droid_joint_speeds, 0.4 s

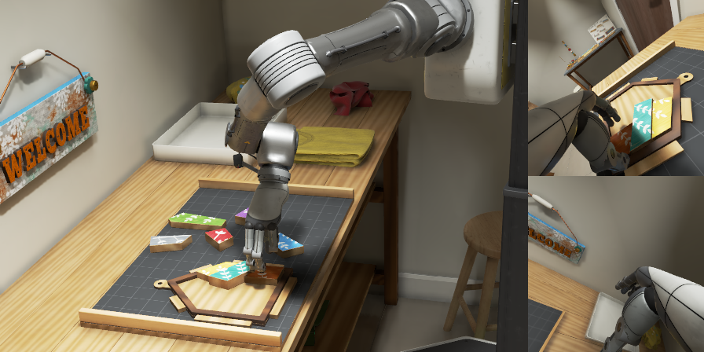R joints 110 37 -68 89 -103 92 -105, 587 61 500, 0 0 -100, 100 0 0, 104, tips 9 -10 133, 25 112 135, 7 113 135, -11 113 131. L joints 44 90 -82 121 -127 87 -22, 322 511 69, 0 0 -100, 22 -97 0, 57, tips 13 -14 134, 26 -87 135, 7 -87 136, -11 -43 70. Torso joints 795. Camera -435 1804 890, 46 -80 -40, -88 -47 -6

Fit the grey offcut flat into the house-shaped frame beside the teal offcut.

[0.00, 0.00, 0.00, 0.00, 0.00, 0.00, 0.00, 0.00, 0.000, 0.000, 0.000, 0.000, 0.000, 0.000, 0.000, 0.000, 0.000, 0.000, 0.000, 0.000, 0.25, -0.38, 0.19, -0.61, 0.35, 0.28, -0.13, 0.45, 0.000, 0.000, 0.000, 0.000, 0.000, 0.000, 0.000, 0.000, 0.000, 0.000, 0.000, 0.002, 0.000]
